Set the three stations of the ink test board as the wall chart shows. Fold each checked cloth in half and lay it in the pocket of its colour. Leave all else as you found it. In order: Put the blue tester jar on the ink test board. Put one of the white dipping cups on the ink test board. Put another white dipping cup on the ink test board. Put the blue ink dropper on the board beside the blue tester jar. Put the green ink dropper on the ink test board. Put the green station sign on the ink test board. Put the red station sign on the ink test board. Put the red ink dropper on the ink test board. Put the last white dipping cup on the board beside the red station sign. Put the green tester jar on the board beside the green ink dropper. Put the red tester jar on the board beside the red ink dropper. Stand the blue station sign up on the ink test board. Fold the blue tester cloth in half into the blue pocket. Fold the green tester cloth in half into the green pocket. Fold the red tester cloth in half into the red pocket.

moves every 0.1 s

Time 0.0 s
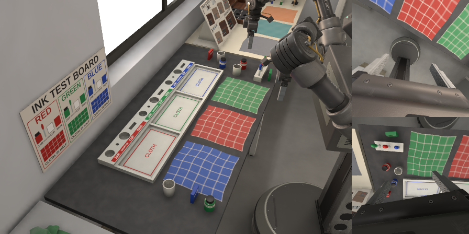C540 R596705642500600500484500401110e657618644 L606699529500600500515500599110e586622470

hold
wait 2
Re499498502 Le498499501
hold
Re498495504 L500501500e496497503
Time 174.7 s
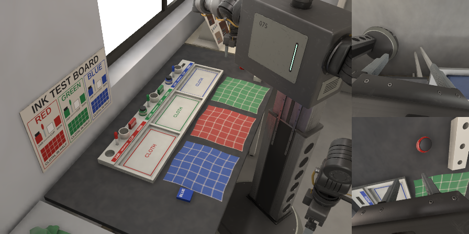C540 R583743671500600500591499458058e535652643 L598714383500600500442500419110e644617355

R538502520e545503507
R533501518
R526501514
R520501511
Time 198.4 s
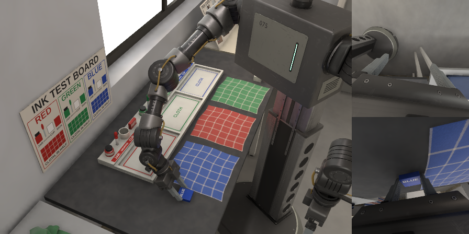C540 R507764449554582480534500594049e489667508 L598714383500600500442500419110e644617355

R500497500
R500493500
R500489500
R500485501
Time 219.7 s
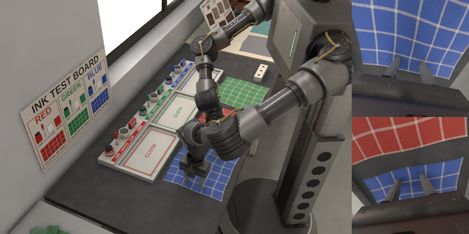C540 R538766505500600500591500458049e530668558 L518766462500600500591500457050e536658417

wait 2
R500500500 L500500500
R500501500 L500501500
R500502500 L500503500
R500503500 L500503500
R500503500 L500504500
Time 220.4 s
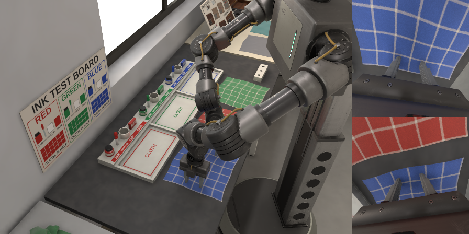C540 R538766505500600500591500458049e530668558 L518766462500600500591500458050e536659417

hold
L500503500
hold
R500503500500501500495 L500503500500500500494
hold
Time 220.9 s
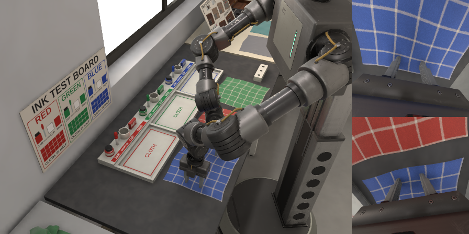C540 R538766505500600500590500457046e530668558 L518766462500600500591500458049e536659417

R500502500 L500502500
hold
R499502500500500500495 L500503500500500500495
hold
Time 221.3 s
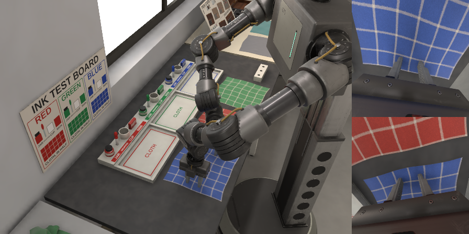C540 R538766505500600500590500457040e530668558 L518766462500600500591500458040e536659417

hold
hold
R500503501500500500494 L500502500500500500494
hold
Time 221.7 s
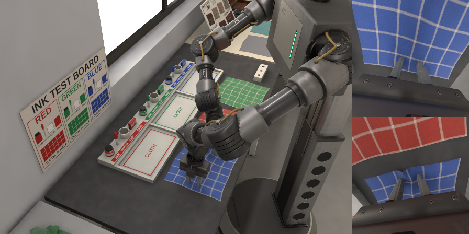C540 R538766505500600500590500457035e530668558 L518766462500600500591500458034e536659418

R500502501 L500503500
hold
R499502501500500500495 L500503500500500500494
R499503501
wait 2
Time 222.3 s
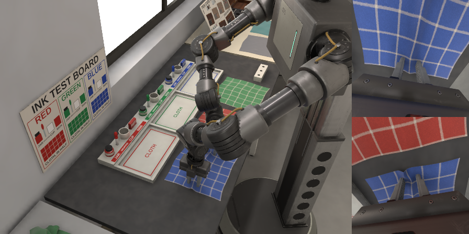C540 R538766505500600500590500457030e530668558 L518766462500600499591500458029e536659418

R499502501500500500494 L500503500500500500495
hold
hold
R500503501 L500502500
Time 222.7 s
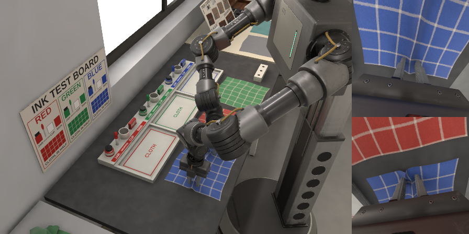C540 R538766505500600500590500457024e530668558 L518766462500600499591500458025e536659418

R500503500500500500495 L500502500501500500494
L500503500
hold
R500502501
